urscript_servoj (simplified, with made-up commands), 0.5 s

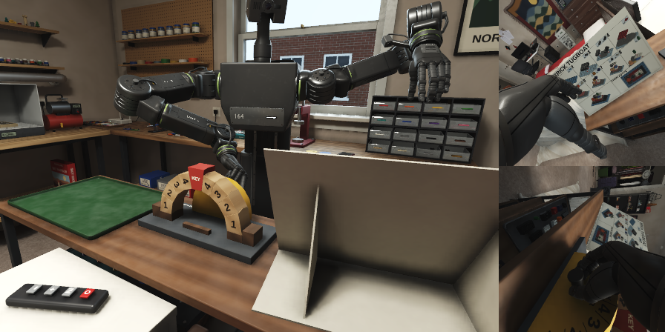R joints 86 26 -126 135 1 -72 48, 393 -12 64, 66 -18 -73, 26 97 0, 17, tips 12 24 105, 20 53 105, 5 53 106, -8 35 49, -18 34 44. L joints 48 117 -30 121 106 -62 17, 376 428 342, 0 0 -100, -100 0 0, 81, tips 13 10 103, 18 -89 104, 3 -90 105, -11 -90 102, -24 -88 86. Torso joints 705. Base. Camera 1098 223 353, -93 -23 -27, -25 97 2
right: servoj([1.5017, 0.4578, -2.1969, 2.3582, 0.0135, -1.2560, 0.8451])
right: rq_move(201)
right: set_thumb([0.012, 0.024, 0.105])
right: set_index([0.020, 0.053, 0.105])
right: set_middle([0.005, 0.053, 0.106])
right: set_ring([-0.008, 0.035, 0.049])
right: set_little([-0.018, 0.034, 0.044])
left: servoj([0.8348, 2.0429, -0.5284, 2.1137, 1.8432, -1.0816, 0.3050])
left: rq_move(0)
left: set_thumb([0.013, 0.010, 0.103])
left: set_index([0.018, -0.089, 0.104])
left: set_middle([0.003, -0.090, 0.105])
left: set_ring([-0.011, -0.090, 0.102])
left: set_little([-0.024, -0.088, 0.086])
set_torso([0.705])
set_base([0.000, 0.000, 0.0000])

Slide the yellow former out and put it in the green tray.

right: servoj([1.5284, 0.4616, -2.1672, 2.4031, 0.0700, -1.2722, 0.8393])
right: rq_move(138)
right: set_thumb([0.012, 0.013, 0.105])
right: set_index([0.020, 0.065, 0.105])
right: set_middle([0.005, 0.066, 0.106])
right: set_ring([-0.008, 0.034, 0.052])
right: set_little([-0.018, 0.033, 0.046])
